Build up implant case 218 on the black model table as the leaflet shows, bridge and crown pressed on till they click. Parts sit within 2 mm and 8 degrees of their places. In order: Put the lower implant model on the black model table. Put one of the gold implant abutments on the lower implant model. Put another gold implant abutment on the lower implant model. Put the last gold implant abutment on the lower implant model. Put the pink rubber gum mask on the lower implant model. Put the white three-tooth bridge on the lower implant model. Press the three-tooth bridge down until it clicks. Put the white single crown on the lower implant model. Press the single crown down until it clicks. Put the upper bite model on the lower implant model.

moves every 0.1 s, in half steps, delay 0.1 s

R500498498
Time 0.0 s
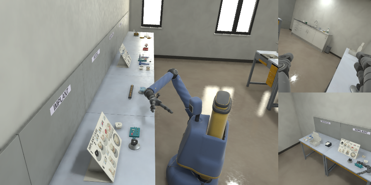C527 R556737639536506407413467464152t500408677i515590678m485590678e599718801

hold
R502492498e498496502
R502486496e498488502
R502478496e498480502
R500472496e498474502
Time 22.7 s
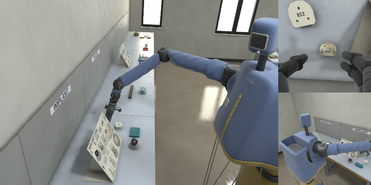C527 R442762627471596501496500400085t500446677i515553678m485553678e555624662

R473544484502502498500
R473548484
R481550486
R493546493e476536474
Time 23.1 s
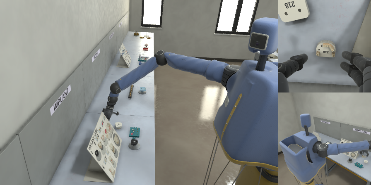C527 R437771625472596502495500400085t500446677i515553678m485553678e549630655

R500538498
R502528498
R500512498
hold
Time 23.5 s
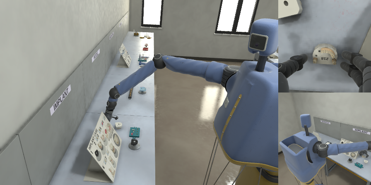C527 R436779625472596502495501400085t500446677i515553678m485553678e547635652

hold
hold
Rt500504500i500496500m500496500
Rt500512500i500488500m500488500
R502498498t500512500m500488500
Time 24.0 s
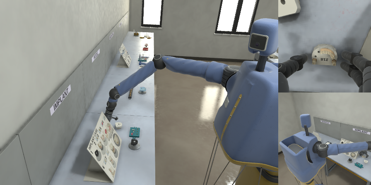C527 R436781624472596502495500400084t500446677i515552678m485552678e546636652

Rt500512500i500488500m500488500
Rt500511500i500488500m500489500
Rt500502499i500499500m500499500
Rt500507498i500496500m500495499
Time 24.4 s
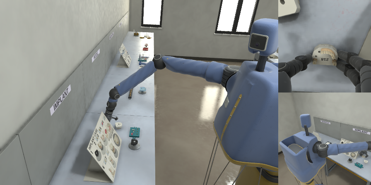C527 R436781624472596502495500400060t500458677i515541678m485540678e547636652

Rt500512497i500493499m500491498
R502496498t500515497i500490499m500489498
R502480498t500515497i500488498m500487498
R502462498t500515497i500488498
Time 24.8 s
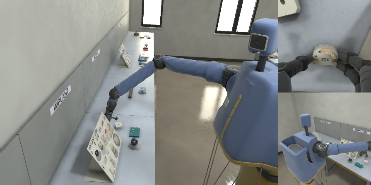C527 R436780624472596502495500400058t500460676i515541678m485540678e547636652

R502438498i500487498
R508424499e507460511
R520416500
R538420501
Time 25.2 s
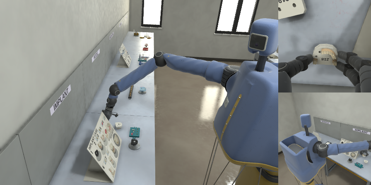C527 R436770624471596502495501400057t500460676i515540678m485539678e549629655

R564434503
R590450505e562470555
R610472507e571480560
R620486504e577490561
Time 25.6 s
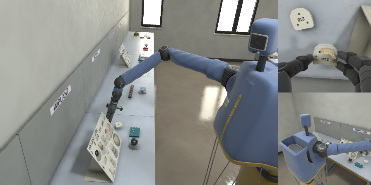C527 R448757625471596502495501400057t500460676i515540678m485539678e559621665

R625496492e581520561
R621498474e578534555
R611500449e551524534
R595498423e523510514
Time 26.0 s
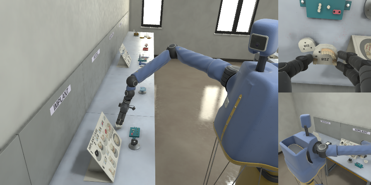C527 R473755624471596502495501400057t500460676i515540678m485539678e576622678

R574498402e489504493
R555498388e464504477
R542498383e447502466
R535498387e441508461
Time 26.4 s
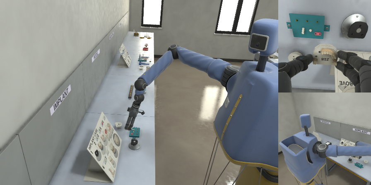C527 R489755606471596502495501400057t500460676i515540678m485539678e576623678

R528498402500500500500e445506461
R526504422e455508466
R516510451
R508514473498500500500
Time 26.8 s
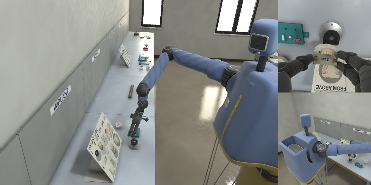C527 R495756586471596503494501400057t500460676i515540678m485539678e564623669

R505512490
R502502496
hold
hold
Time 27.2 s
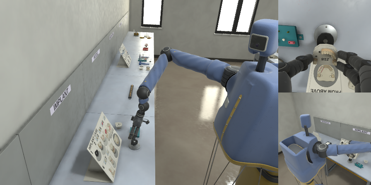C527 R496759583471596502494500400057t500460676i515540678m485539678e562625668

R510506497500498502500
R518516497498496504500
R524526500498496506500
R520528500498496506500
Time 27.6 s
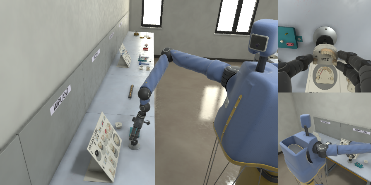C527 R498761583470595500496499400057t500460676i515540678m485539678e564627669

R516526499498498504500
R508520497498498502500
R504510496
hold
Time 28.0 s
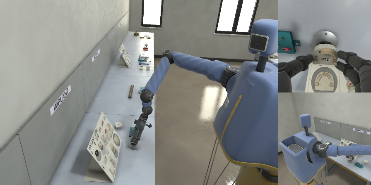C527 R500767583467595499498498400057t500460676i515540678m485539678e567631671

hold
hold
hold
R502500500e498498498
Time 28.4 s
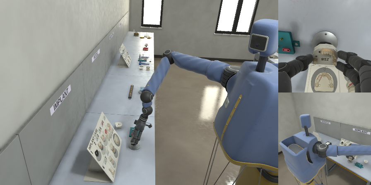C527 R500767583467594499498498400057t500460676i515540678m485539678e567632671

R500504500e498498498
R500506498e500502498
R500502496e502504500
Re502504500
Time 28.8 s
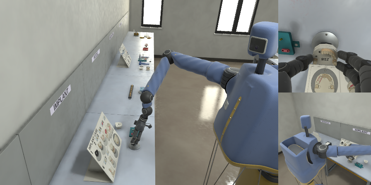C527 R500768583467594499498498400057t500460676i515540678m485539678e566631671

hold
R502498498
hold
Rm500489498
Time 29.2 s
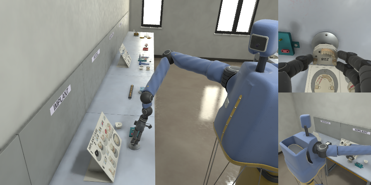C527 R500769583467595499498498400057t500460676i515540678m485539678e566632671

Rt500505502i500496501m500497501
Rt500484506i500513504m500517505
Rt500462504i500535503m500538503
Rt500452498i500539501m500546499
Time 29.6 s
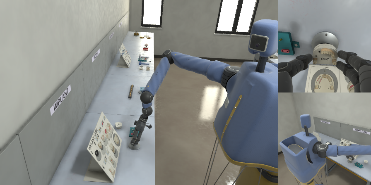C527 R500769583467594499498498400070t500453681i515546681m485546682e566631671

Rt500463495i500532497m500533496
R502498498t500483496i500517497m500517496
Rt500493498i500513497m500509498
Rt500496499
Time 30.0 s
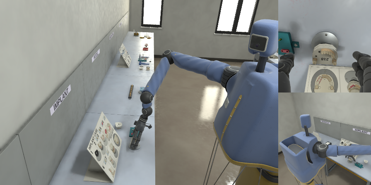C527 R500769583467595499498498400152t500410678i515584680m485586679e566632671

Rt500502499i500498499m500497499
R502492498t500512500i500489500m500489500
R502486498m500489499
R500478498t500510499i500490499m500490499
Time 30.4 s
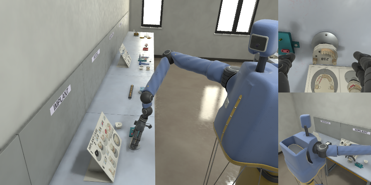C527 R500768583467594499498498400143t500416678i515581679m485582679e566632671

R500470498t500508499i500490499m500489499
R502464498t500507499i500490499m500488500
R504462502500502500500t500506500i500489500m500487500
R503460508500506498500t500507500i500488500m500487500
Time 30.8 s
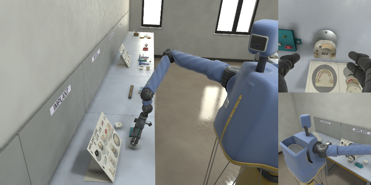C527 R500762583467594498498498400120t500426677i515569678m485568678e567629672

R503460518498508498500t500507500i500488500m500487500
R504466528496510498500t500508500i500488500m500487500
R507474541494514498500t500508500i500488500m500487499e544490532
R508482549492520495500t500509500i500488497m500488494e546490530
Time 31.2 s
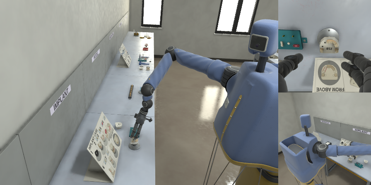C527 R501756588468595498492496400097t500435677i515555678m485553678e572626675

R508490555492522495500t500510500i500488492m500488489e548494530
R507498557492522495500t500510500i500488486m500487484
R505494559492522495500t500510500i500488485m500489488
R507500557492522495500t500511494i500489490m500489493
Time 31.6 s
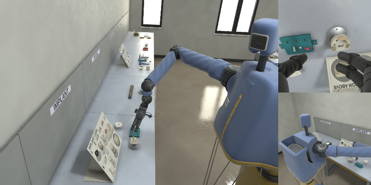C527 R502754600471596497476490403068t500446677i515538668m485536664e582624681

R507496557494522496500t500512489i500489495m500490498
R507496557494522496500t500512485i500491498m500488499
R505496557494522496500t500513487i500487500m500487500
R506500555492522495500t500510492i500488500m500488500e537498517
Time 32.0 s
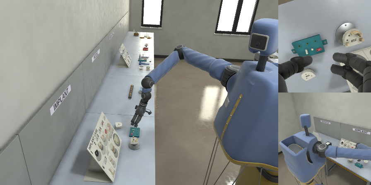C527 R503754612474597497461487409040t500462664i515526660m485523660e591625686

R506504553494522496500t500508497i500489500m500495500
R506508549494520496500t500505499i500494499m500496499
R506512547496518496500t500505500i500497500m500498500
R507518543496516498500t500509500
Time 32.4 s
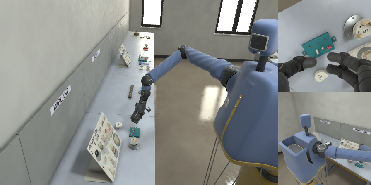C527 R504756624477597496447484417021t500471659i515515660m485515660e598625690

R505522535496514498500t500506500m500499500
R506526529496512498500t500504499i500498499m500498499
R504526524498510498500t500504500i500499500m500500499
R504530520498508498500t500506500m500501500
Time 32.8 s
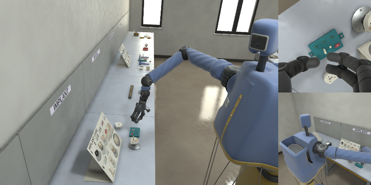C527 R505761631479598495439483423013t500478658i515513660m485513660e602628691

R503530514500506500500t500506500m500501500
R503530510500506500500t500501499i500499499m500499500e494510498
R503528506t500502499i500498499m500498500e492506497
R502526504500502500500t500502500i500501500m500500501
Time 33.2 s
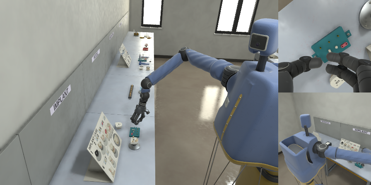C527 R505768635479598496435483426008t500483658i515513660m485513660e602630691

R502526502500502500500
R502524500m500501500
R502524498
R502522498
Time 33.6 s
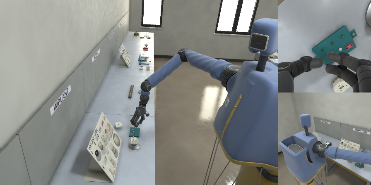C527 R505775636480598496434483427006t500485658i515514660m485513660e600632690

R500518498
R502512498
R502506498
R502502498
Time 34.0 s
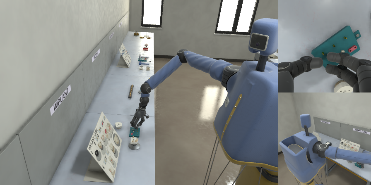C527 R505779635480598496434483426006t500485658i515514660m485513660e599634690

hold
hold
hold
R500506498
R500516496498500500500
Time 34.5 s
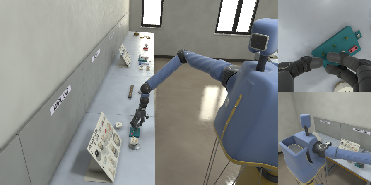C527 R505779635479598496434483426006t500485658i515514660m485513660e598634690

R500518496
R502514498
R502506498
R502500498
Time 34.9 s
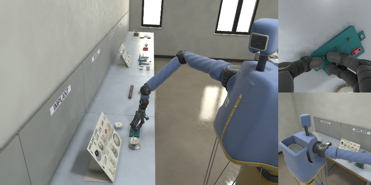C527 R505783635480598495434483427005t500486658i515514660m485513660e597636689

Rt500499501
hold
Rt500503501i500496500m500496500
Rt500504501i500495500m500495500
Ri500495500
Rt500504500i500495500m500496500
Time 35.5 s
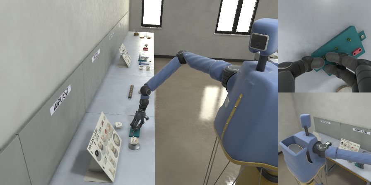C527 R505783635480598495434482427000t500489658i515510660m485510660e597636689

Rt500500499i500499499m500499499
Rt500500499i500499499m500499499
Rt500501499i500499499
Rt500501500m500499500
